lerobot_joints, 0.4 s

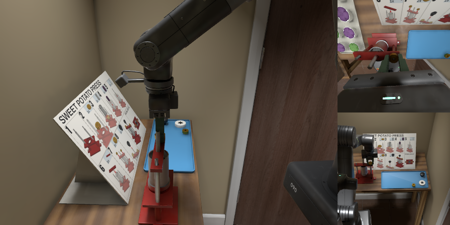R joints 11 37 91 0 52 169, 510 -157 194, 0 0 -100, 0 -100 0, 25. Torso joints 482. Base. Camera 512 359 498, -4 -90 -43, -100 5 0
{"j1.pos": 11.4, "j2.pos": 36.5, "j3.pos": 91.0, "j4.pos": 0.0, "j5.pos": 52.4, "j6.pos": 168.8, "grip.pos": 23, "t1.pos": 482.1, "forward.pos": 0.0, "left.pos": 0.0, "turn_left.pos": 0.0}

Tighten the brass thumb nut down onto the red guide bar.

{"j1.pos": 11.4, "j2.pos": 36.6, "j3.pos": 90.9, "j4.pos": 0.0, "j5.pos": 52.6, "j6.pos": 168.1, "grip.pos": 33, "t1.pos": 482.1, "forward.pos": 0.0, "left.pos": 0.1, "turn_left.pos": 0.0}
